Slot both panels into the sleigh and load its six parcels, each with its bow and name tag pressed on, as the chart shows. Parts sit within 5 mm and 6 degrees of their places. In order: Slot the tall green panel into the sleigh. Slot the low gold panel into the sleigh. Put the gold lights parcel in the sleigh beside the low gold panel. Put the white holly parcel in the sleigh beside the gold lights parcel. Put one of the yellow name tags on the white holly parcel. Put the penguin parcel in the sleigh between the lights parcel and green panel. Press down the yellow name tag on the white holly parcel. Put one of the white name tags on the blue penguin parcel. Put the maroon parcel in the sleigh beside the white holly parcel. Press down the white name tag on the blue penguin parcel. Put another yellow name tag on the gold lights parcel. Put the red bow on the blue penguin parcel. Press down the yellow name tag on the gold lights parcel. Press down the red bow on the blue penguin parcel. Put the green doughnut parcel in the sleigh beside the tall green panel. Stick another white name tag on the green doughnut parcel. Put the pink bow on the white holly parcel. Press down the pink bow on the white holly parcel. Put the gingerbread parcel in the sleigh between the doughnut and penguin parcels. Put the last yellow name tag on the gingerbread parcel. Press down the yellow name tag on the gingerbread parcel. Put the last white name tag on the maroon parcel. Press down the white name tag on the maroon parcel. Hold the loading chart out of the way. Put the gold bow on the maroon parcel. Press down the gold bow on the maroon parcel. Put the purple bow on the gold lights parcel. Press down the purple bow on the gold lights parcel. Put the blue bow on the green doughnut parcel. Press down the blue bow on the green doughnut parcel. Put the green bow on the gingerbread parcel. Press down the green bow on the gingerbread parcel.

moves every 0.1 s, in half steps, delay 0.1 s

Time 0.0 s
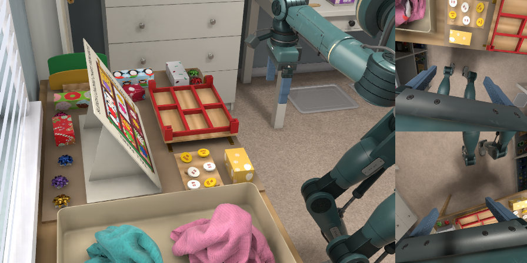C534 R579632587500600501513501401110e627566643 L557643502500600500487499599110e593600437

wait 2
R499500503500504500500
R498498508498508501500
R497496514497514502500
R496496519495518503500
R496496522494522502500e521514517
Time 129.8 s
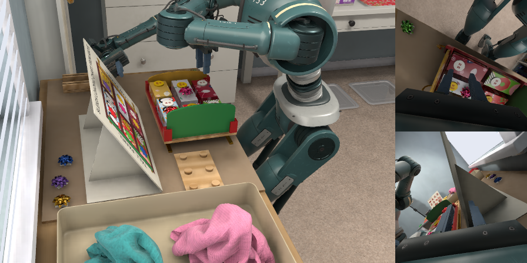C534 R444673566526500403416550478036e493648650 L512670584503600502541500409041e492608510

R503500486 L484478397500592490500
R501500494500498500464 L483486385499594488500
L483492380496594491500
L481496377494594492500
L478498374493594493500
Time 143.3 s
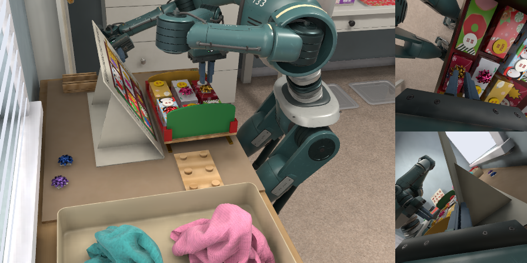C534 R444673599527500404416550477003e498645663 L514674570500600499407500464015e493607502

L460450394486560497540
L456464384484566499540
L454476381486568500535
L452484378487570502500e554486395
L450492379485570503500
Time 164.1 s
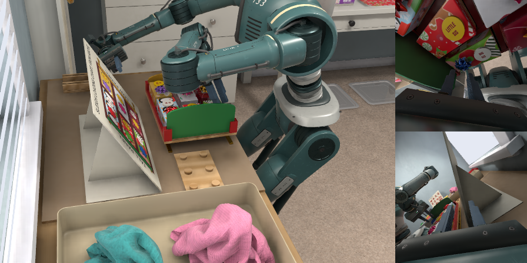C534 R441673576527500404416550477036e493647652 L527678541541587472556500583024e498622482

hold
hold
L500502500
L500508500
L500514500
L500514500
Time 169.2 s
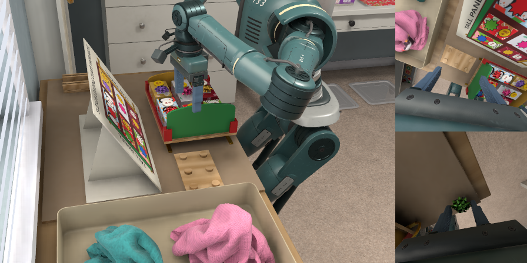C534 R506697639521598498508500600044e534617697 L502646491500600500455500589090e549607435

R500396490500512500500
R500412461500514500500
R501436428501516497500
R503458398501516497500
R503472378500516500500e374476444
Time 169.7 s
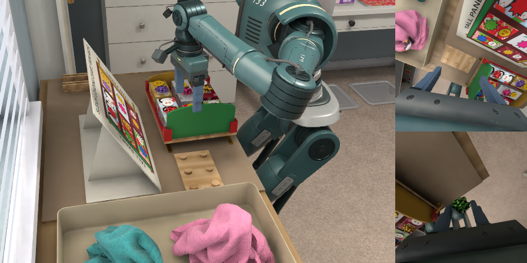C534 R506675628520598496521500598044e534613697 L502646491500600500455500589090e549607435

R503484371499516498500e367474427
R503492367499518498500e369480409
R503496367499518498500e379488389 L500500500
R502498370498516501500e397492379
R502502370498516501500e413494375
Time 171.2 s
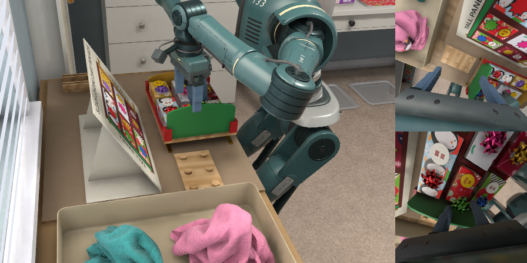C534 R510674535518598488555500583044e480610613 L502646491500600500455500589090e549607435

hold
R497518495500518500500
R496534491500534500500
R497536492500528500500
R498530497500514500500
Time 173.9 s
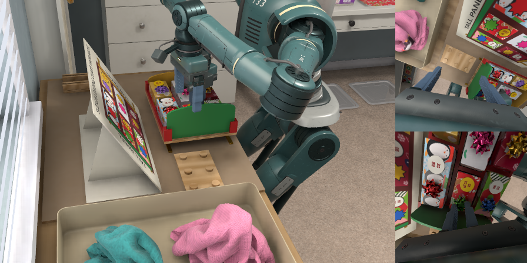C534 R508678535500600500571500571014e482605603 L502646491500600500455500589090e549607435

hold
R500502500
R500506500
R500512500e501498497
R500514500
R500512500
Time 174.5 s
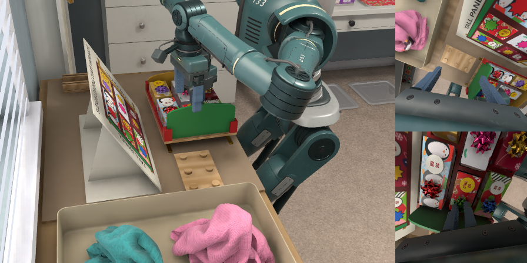C534 R508680535500600500571500571014e482605603 L502646491500600500455500589090e549607435

hold
hold
R499486506
R497464517500500500540
R490462548500500500540
R482474586500500500540
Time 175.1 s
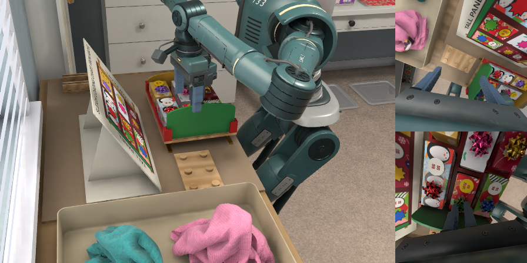C534 R507676536500600500571500571014e482603605 L502647491500600500455500589090e549607435

R477480611500500500540
R473482623502500499540
R473484626502500499540
R472486629500500500540
R471486627
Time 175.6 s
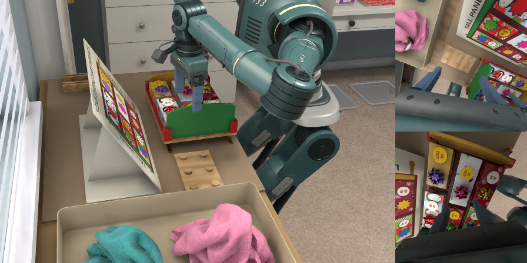C534 R500670566500600500571500571058e482599637 L502646491500600500455500589090e549607435

R471486627
R471486627e582504633
R471486627e595506619
R472486629
R473488623
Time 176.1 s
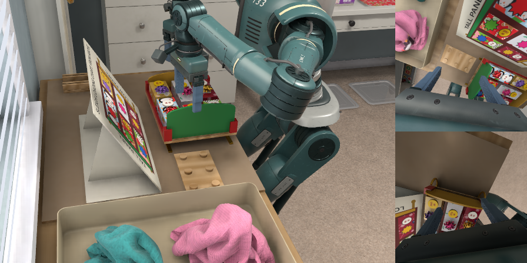C534 R492666602500600499571501570089e502600676 L502646491500600500455500589090e549607435

R476490599
R482494573
R490496538
R496498512
hold
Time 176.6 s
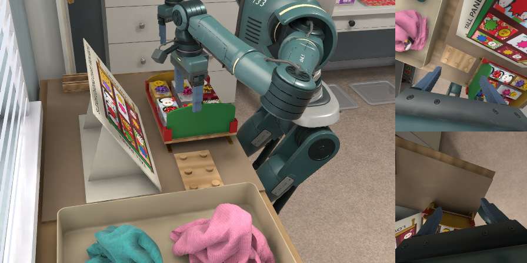C534 R487664625500600500571500571089e521606692 L502646491500600500455500589090e549607435

R498500501500500500500
hold
hold
hold
hold
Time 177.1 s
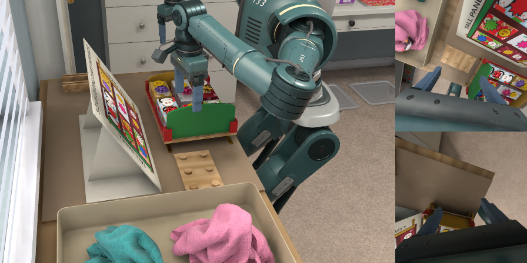C534 R486664625500600500571500571089e522606692 L502646491500600500455500589090e549607435

hold
hold
hold
hold
hold
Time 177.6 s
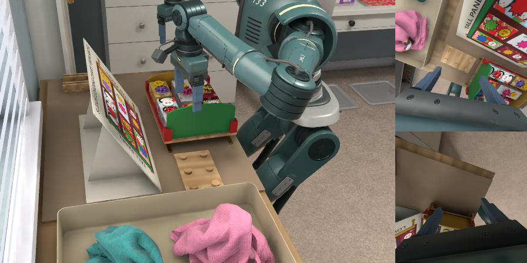C534 R486664625500600500571500571089e522606692 L502646491500600500455500589090e549607435

done
